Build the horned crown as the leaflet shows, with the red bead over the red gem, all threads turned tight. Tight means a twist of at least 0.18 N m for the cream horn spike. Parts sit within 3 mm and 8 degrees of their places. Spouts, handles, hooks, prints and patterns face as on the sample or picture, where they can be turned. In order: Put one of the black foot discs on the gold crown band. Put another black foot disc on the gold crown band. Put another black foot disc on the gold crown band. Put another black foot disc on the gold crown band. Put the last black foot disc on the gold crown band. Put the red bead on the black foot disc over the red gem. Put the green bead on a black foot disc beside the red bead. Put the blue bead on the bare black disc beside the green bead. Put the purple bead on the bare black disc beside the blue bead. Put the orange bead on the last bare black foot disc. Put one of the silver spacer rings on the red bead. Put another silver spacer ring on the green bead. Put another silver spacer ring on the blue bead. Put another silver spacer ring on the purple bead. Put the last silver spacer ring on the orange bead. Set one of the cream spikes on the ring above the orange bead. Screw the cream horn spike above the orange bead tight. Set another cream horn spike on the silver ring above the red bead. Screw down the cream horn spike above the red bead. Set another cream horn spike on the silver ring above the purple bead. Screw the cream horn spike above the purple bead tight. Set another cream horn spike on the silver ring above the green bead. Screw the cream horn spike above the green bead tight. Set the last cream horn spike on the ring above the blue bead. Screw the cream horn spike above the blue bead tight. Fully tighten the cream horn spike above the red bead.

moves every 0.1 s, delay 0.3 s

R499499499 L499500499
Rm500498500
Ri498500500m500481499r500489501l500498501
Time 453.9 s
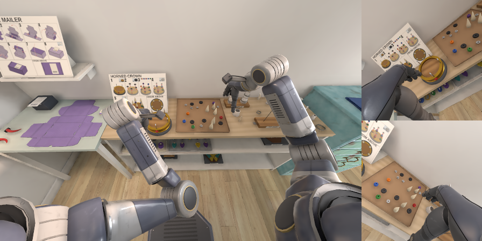C549 R558594361500600500498500600096t515488623i521606624m504606625r487607622l472604602e601590289 L462611338500600500502500400096t515512623i521394624m504394625r487393622l472396602e497608266 E498549

Ri496500500m500456485r500458494l502476507
Ri495500500m502445462r502437467l506446496
Rm502460457r503450448l507439468
Ri498500500m502483470l505462455
Rm501496487l501489465
Rm500499494l500500486
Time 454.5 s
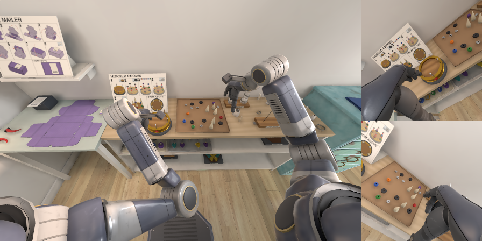C549 R558594361500600500498500600076t515488623i517605624m505552599r488549602l476562605e601590290 L461612338500600500502500400096t515512623i521394624m504394625r487393622l472396602e497608266 E498549

Rt500501500i500499500m500500495r500501495l500502494
Rt500509501i500491501 L496499497501499500500
Rt500513501i500488501 L490499495503498500500
Rt500514499i500485495 L480499491507497501500
Rt500512494i500486489 L470499487511495502500
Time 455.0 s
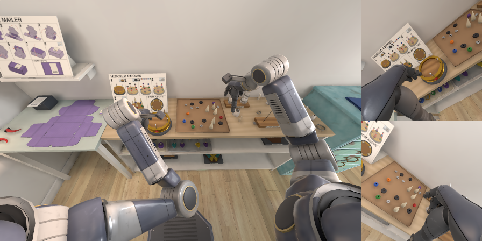C549 R558594361500600500498500600070t515489623i515604624m506544575r490540568l478539561e601590290 L461612338500600500502500400096t515512623i521394624m504394625r487393622l472396602e497608266 E498549

Rt500513486i500486483 L464499485513494502500
Rt501511485i501490488 L462499484514494503500e485518483
Rt501509489i501497494 L461499483514493503500
Ri500498499 L461499483514493503500
L460499483514493503500
